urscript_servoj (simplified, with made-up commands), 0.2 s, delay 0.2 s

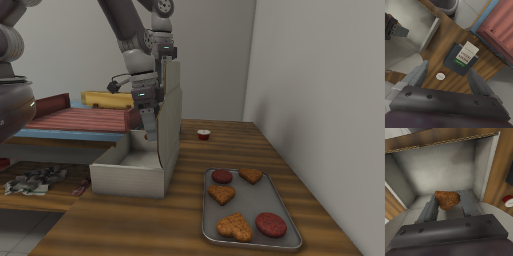R joints -30 25 25 98 -21 27 71, 434 -16 100, 18 -9 -98, 39 92 -1, 52. L joints -3 28 7 90 0 55 3, 498 168 211, 0 0 -100, 0 100 0, 94. Torso joints 670. Base. Camera 326 -541 284, 36 88 -30, 93 -36 4
right: servoj([-0.5210, 0.4385, 0.4413, 1.7059, -0.3670, 0.4710, 1.2420])
right: rq_move(114)
left: servoj([-0.0488, 0.4946, 0.1234, 1.5640, -0.0013, 0.9593, 0.0495])
left: rq_move(0)
set_torso([0.670])
set_base([0.000, 0.000, 0.0000])

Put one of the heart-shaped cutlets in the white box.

right: servoj([-0.5655, 0.5191, 0.4184, 1.5907, -0.3898, 0.5258, 1.3426])
right: rq_move(118)
left: servoj([-0.0484, 0.4944, 0.1234, 1.5642, -0.0004, 0.9598, 0.0487])
